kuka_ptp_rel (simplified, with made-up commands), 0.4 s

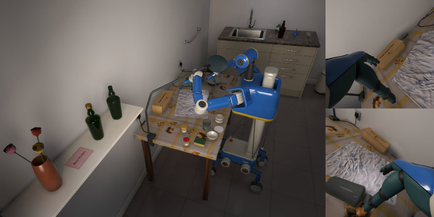R joints 49 72 -33 141 -107 83 -111, 424 -136 202, -15 16 -98, 98 18 -12, 96, tips 15 -12 123, 21 106 124, 4 106 125. L joints 66 63 -34 117 66 -98 58, 554 181 301, 0 0 -100, -100 0 0, 96, tips 15 12 123, 21 -106 124, 4 -106 125. Torso joints 516. Base. Camera -141 1798 1398, 41 -69 -59, -88 -47 -7

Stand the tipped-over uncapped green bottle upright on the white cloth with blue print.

R: PTP_REL {A1 -7.05, A2 -5.84, A3 -7.47, A4 -0.46, A5 -9.95, A6 -6.73, A7 -0.84}
L: PTP_REL {A1 -0.01, A2 0.03, A3 0.03, A4 0.05, A5 0.02, A6 -0.01, A7 0.02}
